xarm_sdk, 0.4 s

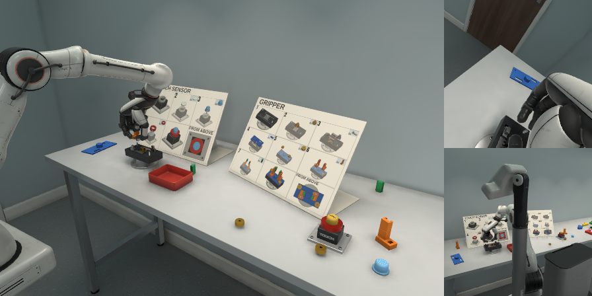R 632 -2 99, -4 1 -100, 10 100 0, 12, tips 24 43 154, 24 91 157, 9 61 105, -14 57 94, -30 56 84. Base. Camera -186 -874 521, 80 47 -37, 50 -87 -1
arm.set_servo_cartesian([631.6, -1.9, 99.3, 179.8, -2.4, 174.4])
arm.set_gripper_position(74)
arm.move_thumb(24.4, 42.8, 154.4)
arm.move_index(24.5, 90.6, 156.5)
arm.move_middle(9.1, 61.2, 105.0)
arm.move_ring(-14.3, 57.2, 93.6)
arm.move_little(-30.0, 55.5, 84.2)
base.move(0.0, 0.0, 0.0)

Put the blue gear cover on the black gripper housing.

arm.set_servo_cartesian([635.1, 17.5, 110.8, 179.6, -2.5, 173.6])
arm.set_gripper_position(107)
arm.move_thumb(23.9, 38.3, 154.4)
arm.move_index(24.0, 95.2, 156.5)
arm.move_middle(8.3, 61.4, 104.9)
arm.move_ring(-14.4, 56.9, 93.0)
arm.move_little(-30.1, 55.8, 83.9)
